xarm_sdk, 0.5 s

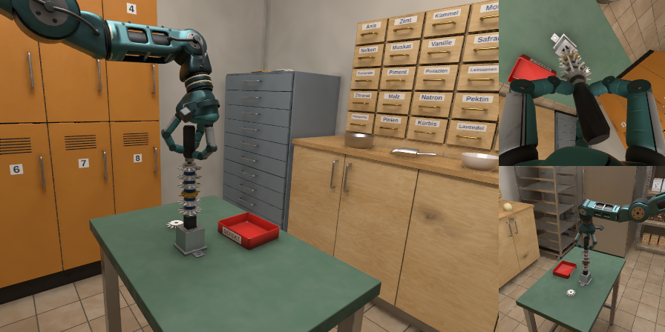R 637 16 245, -9 27 -96, -27 92 28, 24, tips 0 -22 135, 18 10 134, -16 9 133. Base. Camera 324 -637 391, 59 77 -23, 80 -60 4
arm.set_servo_cartesian([637.1, 16.4, 244.9, 163.6, -0.4, -163.7])
arm.set_gripper_position(136)
arm.move_thumb(0.0, -21.8, 134.8)
arm.move_index(17.6, 10.1, 134.1)
arm.move_middle(-15.9, 9.2, 133.0)
base.move(0.0, 0.0, 0.0)

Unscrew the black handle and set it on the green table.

arm.set_servo_cartesian([633.9, 14.3, 245.0, 163.2, -0.4, -120.5])
arm.set_gripper_position(52)
arm.move_thumb(0.0, -17.8, 132.7)
arm.move_index(13.6, 7.2, 132.2)
arm.move_middle(-11.9, 6.2, 131.0)
